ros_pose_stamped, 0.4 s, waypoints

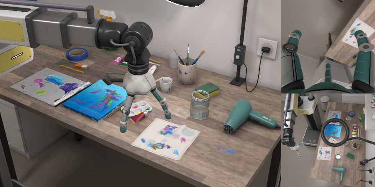R 615 167 283, 0 0 -100, 0 100 0, 142, tips 0 -82 147, 71 41 147, -71 41 147. Camera 1218 -640 982, -51 68 -53, 81 58 -3
pose: {position: {x: 0.6151, y: 0.1672, z: 0.2829}, orientation: {x: 0.000, y: -1.000, z: 0.000, w: 0.000}}
gripper: {position: 0.1421}
thumb: {thumb_x: 0.0000, thumb_y: -0.0818, thumb_z: 0.1467}
index: {index_x: 0.0707, index_y: 0.0408, index_z: 0.1467}
middle: {middle_x: -0.0707, middle_y: 0.0408, middle_z: 0.1467}

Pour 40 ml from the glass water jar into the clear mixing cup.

pose: {position: {x: 0.6152, y: 0.1674, z: 0.2351}, orientation: {x: 0.000, y: -1.000, z: 0.000, w: 0.000}}
